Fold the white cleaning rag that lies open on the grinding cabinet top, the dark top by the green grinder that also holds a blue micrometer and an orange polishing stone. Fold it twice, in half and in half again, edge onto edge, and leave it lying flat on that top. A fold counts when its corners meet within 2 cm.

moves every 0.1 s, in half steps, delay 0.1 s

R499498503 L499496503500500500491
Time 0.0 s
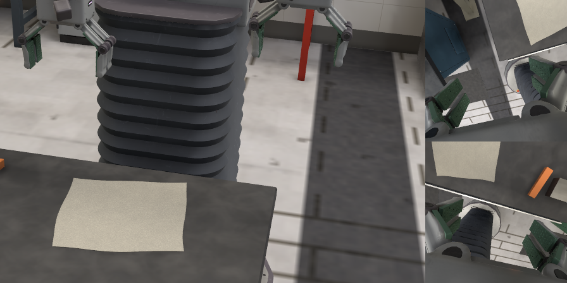C528 R446618529500600499402501518112e363573587 L540599507500600500401500516112e615556572

R475496508500492500500 L476508503500498500500
R438496517500482500500 L439526505500496500484
R411496524500474500500 L409538506500496500500
R403496526500470500500 L401540506499496498490
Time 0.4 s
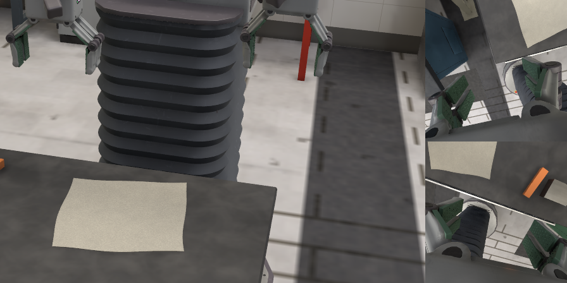C528 R438618531500600499400500509112e360573590 L532603507500600501401500515094e612556569

R405496526500470500500 L405540505499494498500e440496450
R407494525502470499500 L409542505498494501490e437494453
R409494524502472499500 L409542505499494503500e433496454
R412494526501472502500 L409544505499494503490
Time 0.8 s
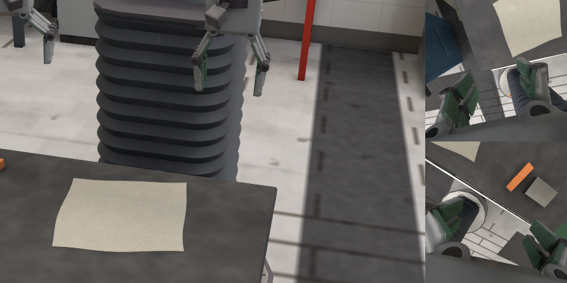C528 R418617536501600500401501487112e348574605 L512612507501600500401501511077e601555559

R419496523501474502500 L409542504500494500500
R433496519500478500500 L409542504500494500491
R458496513500486500500 L409542504
R483496507 L411542503499496503490e421510468
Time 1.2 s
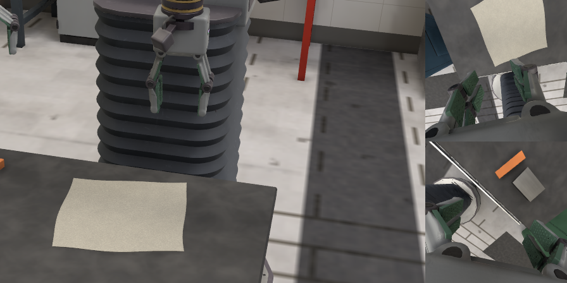C528 R402617540501600499405501470112e342575619 L493622508502600501400502506061e586556550

Re505496494 L411544505499494503500
L413544504498494501500
L413546504498494501500
L413548504499494503500
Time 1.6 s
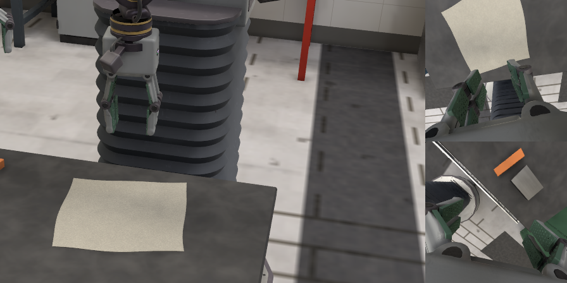C528 R401617541500600500405500469112e341574621 L474631508502600500400502503051e568559544

L417552503499494503500
L423558501
L446562502500496500500e434536496
L478560503e464528499
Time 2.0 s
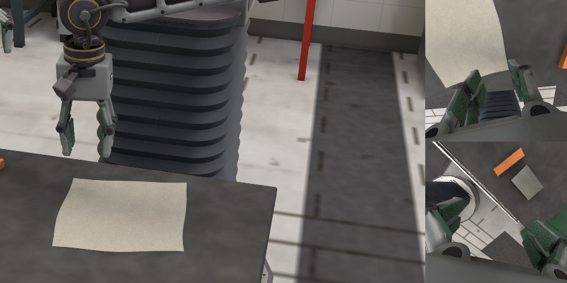C528 R401617541500600500405500469112e341574621 L456644508502600501400502499051e551566541

L498542501
L506520500
L504500501
hold
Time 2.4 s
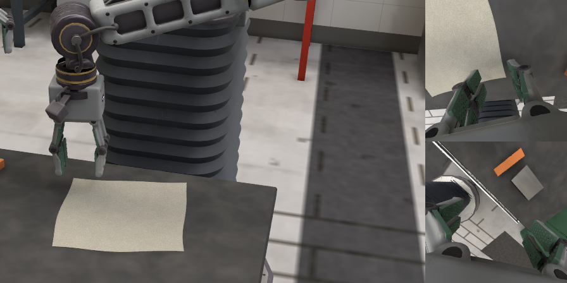C528 R401617541500600500405500469112e341574620 L455651508502600500400502498051e546570541

R501498502
hold
hold
R505494503 L505494503
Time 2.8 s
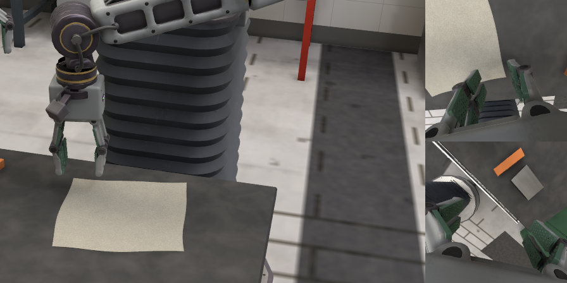C528 R401617541500600500405500469112e341574621 L455651508502600500400502498051e547570541

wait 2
L503496501
hold
L503500501
L505516503498502501500
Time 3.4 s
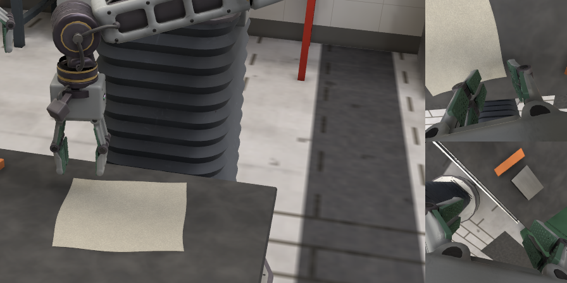C528 R401617541500600500405500469112e341574620 L455651508502600500400502498051e547570541

L509532501
L508536500501502502500
L506532500501502502500
L504520501
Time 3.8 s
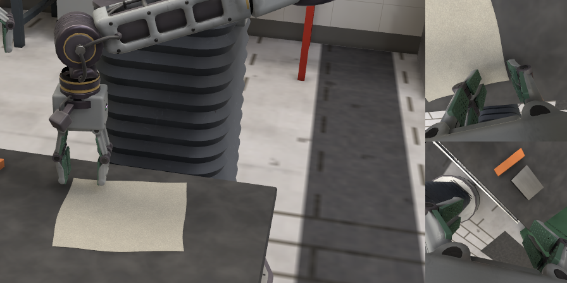C528 R401617541500600500405500469112e341574620 L456656508501600500400501499051e547573541

L503512503
L503506501
hold
hold
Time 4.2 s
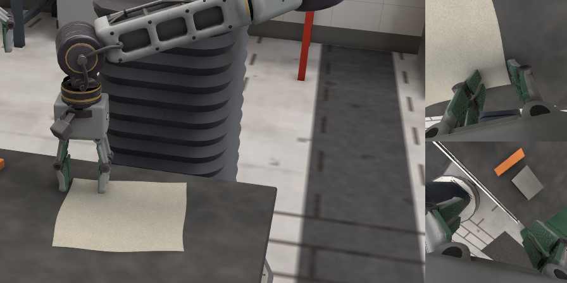C528 R401617541500600499405500469112e341574620 L456659508501600500400501500052e547574541

R502498499
hold
hold
hold
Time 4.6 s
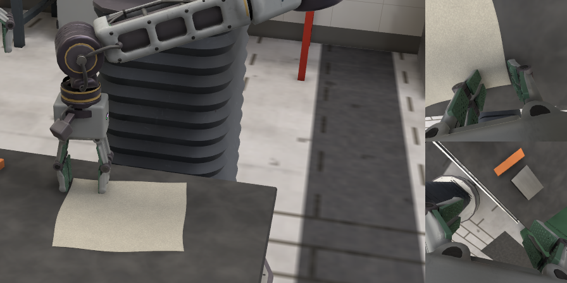C528 R401617541500600500405500469112e341574620 L456659508502600500400502500052e547574541

L503506501500500500500
L503504501
L503504503500500500500
L503504503500500500500
hold
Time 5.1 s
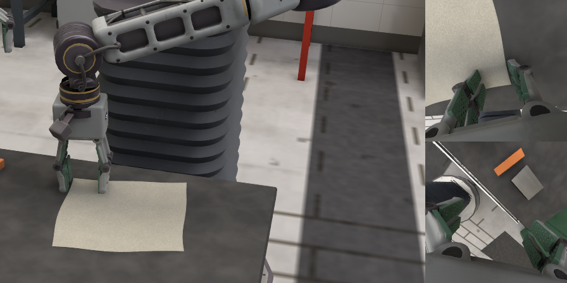C528 R401617541500600500405500469112e341574620 L456659508503600500400503500052e546574541

hold
L503504501501500502490
L501504502
L499504503500500500480
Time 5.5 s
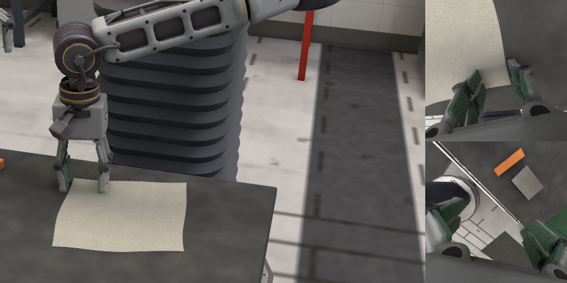C528 R401617541500600500405500469112e341574620 L456659508503600500400503500050e546574541

hold
L499506503501502502490
L499506503501500502490
L499506503500500500490
